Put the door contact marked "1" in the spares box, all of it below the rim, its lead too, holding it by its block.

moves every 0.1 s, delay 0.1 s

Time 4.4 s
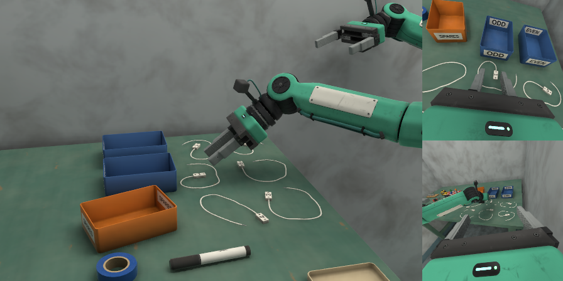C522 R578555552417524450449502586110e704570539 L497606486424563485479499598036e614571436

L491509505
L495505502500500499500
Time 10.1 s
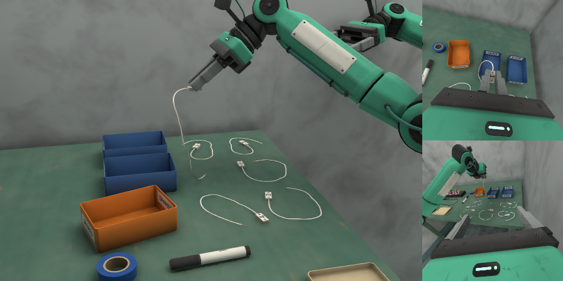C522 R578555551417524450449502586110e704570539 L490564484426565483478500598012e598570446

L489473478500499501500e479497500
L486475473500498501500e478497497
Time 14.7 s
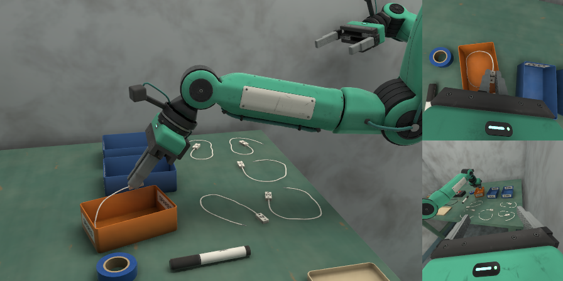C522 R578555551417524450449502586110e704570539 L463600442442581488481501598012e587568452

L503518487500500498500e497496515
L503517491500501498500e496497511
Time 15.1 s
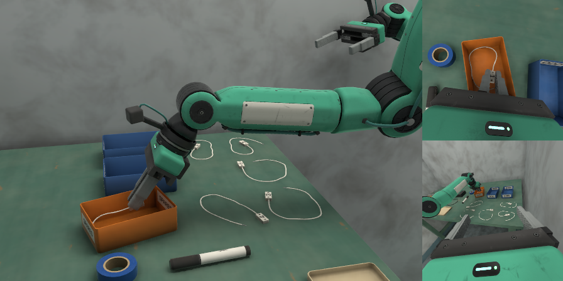C522 R578555551417524450449502586110e704570539 L463608437445583489482502598012e586566458

L501514499
L501511500
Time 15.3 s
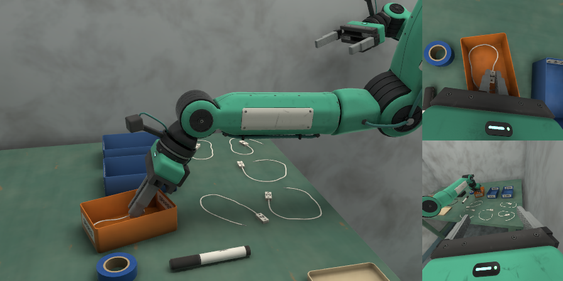C522 R578555551417524450449502586110e704570539 L464611437445583488482502598012e586566459

L501507499
L501504499
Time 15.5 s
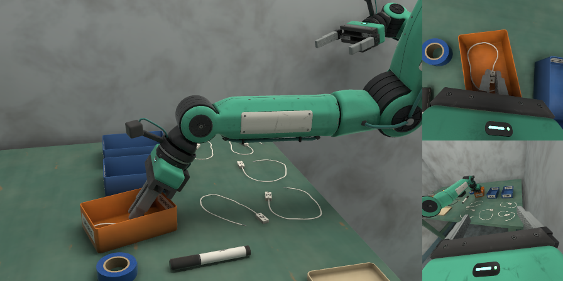C522 R578555551417524450449502586110e704570539 L463613437445583488482502598012e585566458

hold
hold
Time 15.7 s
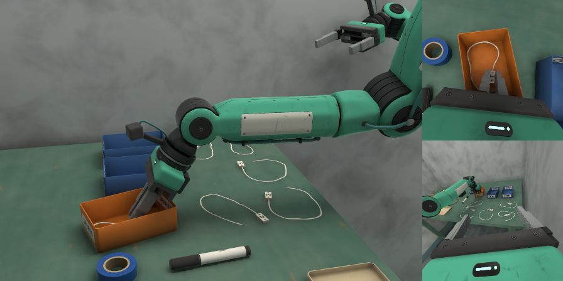C522 R578555551417524450449502586110e704570539 L463614437445583488482502598012e585566458

L501500500500500500510
hold
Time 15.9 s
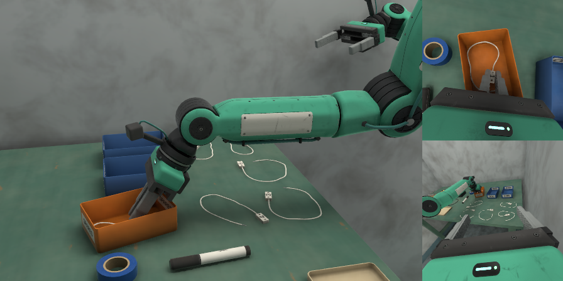C522 R578555551417524450449502586110e704570539 L463614437445583488482502598012e585566458

hold
hold
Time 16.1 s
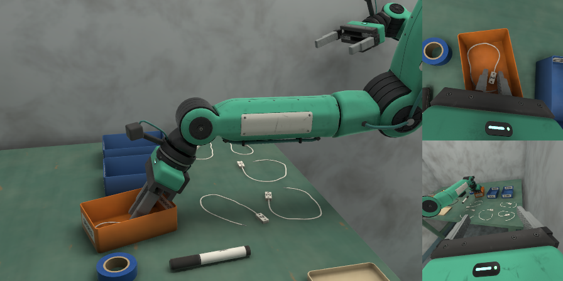C522 R578555551417524450449502586110e704570539 L463614437445583488482502598022e585566458

hold
L501497500
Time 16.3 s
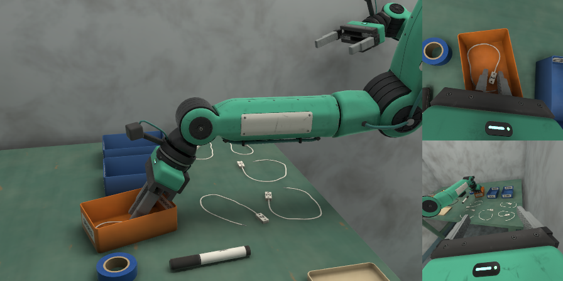C522 R578555551417524450449502586110e704570539 L463614437445583488482502598022e585566458

L501493500
L501487500
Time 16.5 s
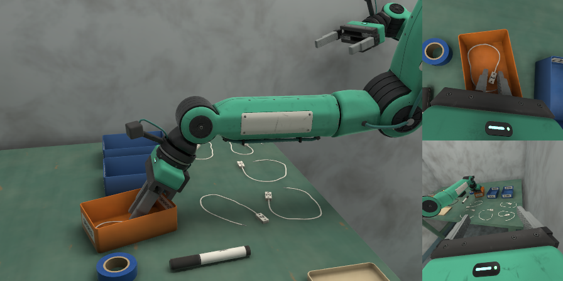C522 R578555551417524450449502586110e704570539 L463613437445583488482502598022e585566458

L502481500
L503473500500500501500
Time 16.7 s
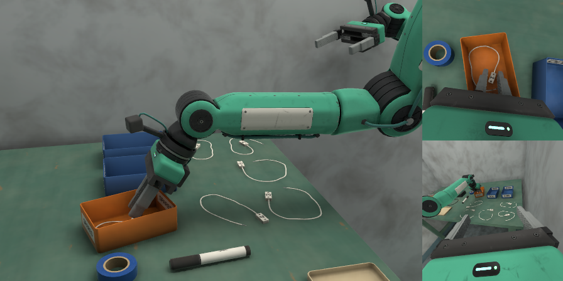C522 R578555551417524450449502586110e704570539 L464609437445583488482502598022e586566459

L505466501500500502526
L508460501499499507500
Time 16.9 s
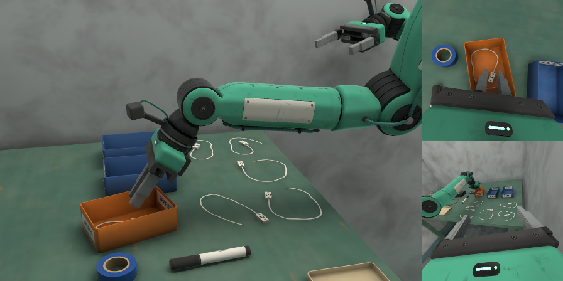C522 R578555551417524450449502586110e704570539 L464603437445582488482502598022e586566460

L511457502499498511540
L514460502499498511540
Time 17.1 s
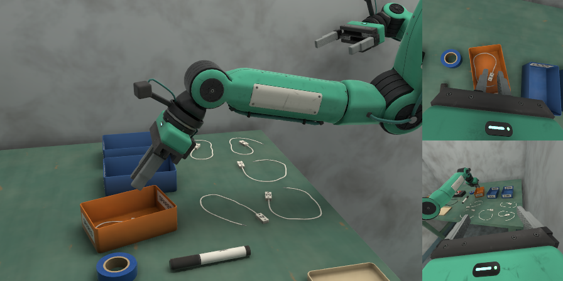C522 R578555551417524450449502586110e704570539 L466594437440579487481501598022e588566462

L514464502499499510540
L513473502499499507540
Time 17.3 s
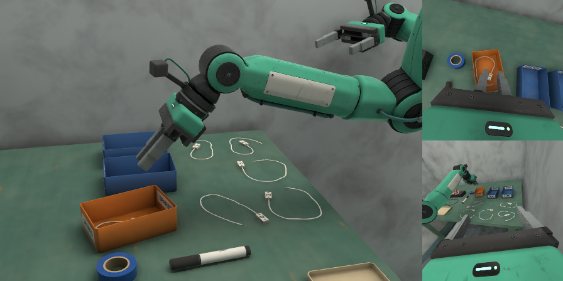C522 R578555551417524450449502586110e704570539 L469587438435575486480500598022e593566464

L511481502499499504540
L507488501499500502537e505501498
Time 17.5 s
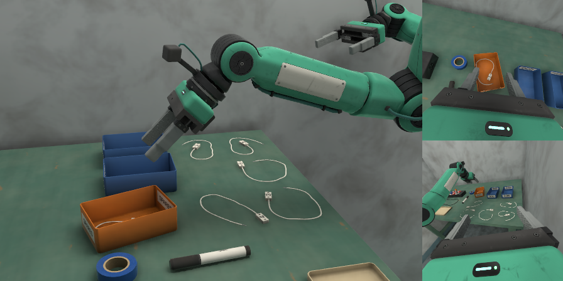C522 R578555551417524450449502586110e704570539 L472580438431571486479500598062e597566465

L504493500e502502492
L503497499e500501495
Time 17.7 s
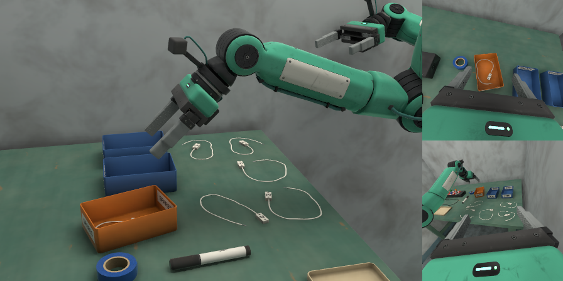C522 R578555552417524450449502586110e704570539 L473577439430570485479500598095e599567465

Le499500499
hold
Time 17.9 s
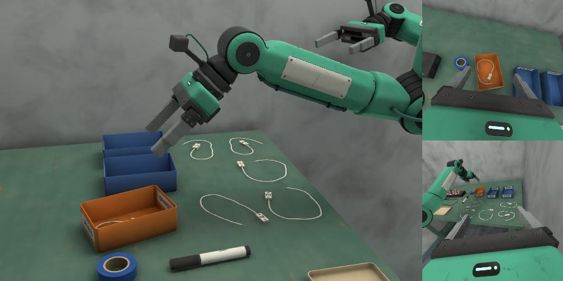C522 R578555551417524450449502586110e704570539 L474576439430569485479500598099e599567464

hold
hold
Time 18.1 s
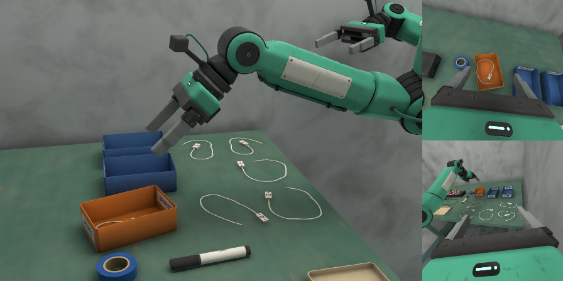C522 R578555551417524450449502586110e704570539 L474576439430569485479500598099e600567464

hold
hold
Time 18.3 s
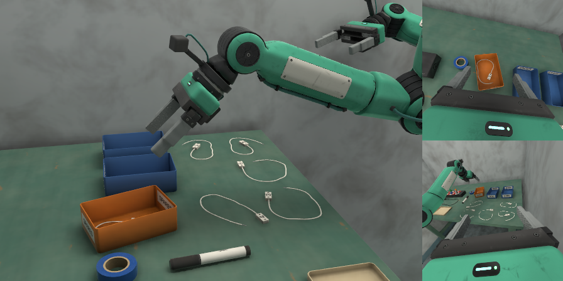C522 R578555551417524450449502586110e704570539 L474576439430569485479500598099e600567464

hold
hold
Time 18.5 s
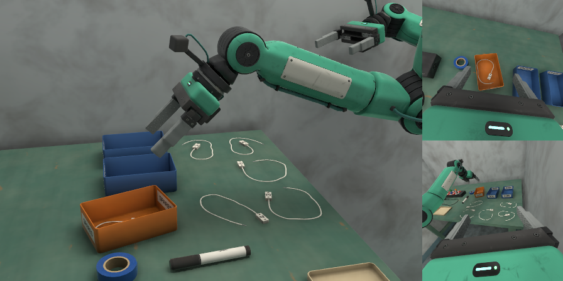C522 R578555551417524450449502586110e704570539 L474576439430569485479500598099e599567464

hold
hold
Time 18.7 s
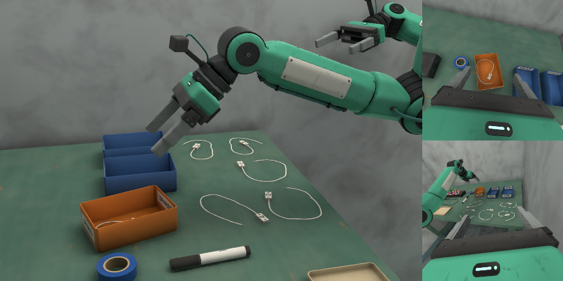C522 R578555551417524450449502586110e704570539 L474576439430569485479500598099e599567464

done
